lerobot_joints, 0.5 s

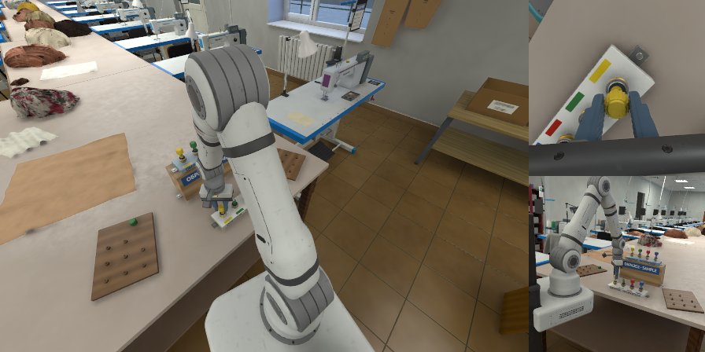R joints -8 26 127 0 28 -144, 465 60 78, -1 0 -100, 46 89 0, 27. Torso joints 488. Base. Camera -6 113 730, 61 -32 -73, -46 -89 0
{"j1.pos": -8.4, "j2.pos": 25.7, "j3.pos": 126.9, "j4.pos": 0.0, "j5.pos": 27.7, "j6.pos": -143.9, "grip.pos": 24, "t1.pos": 488.2, "forward.pos": 0.0, "left.pos": 0.0, "turn_left.pos": 0.0}

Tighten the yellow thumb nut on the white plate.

{"j1.pos": -8.5, "j2.pos": 25.6, "j3.pos": 127.1, "j4.pos": 0.2, "j5.pos": 27.6, "j6.pos": -125.3, "grip.pos": 13, "t1.pos": 488.2, "forward.pos": 0.2, "left.pos": 0.0, "turn_left.pos": 0.0}
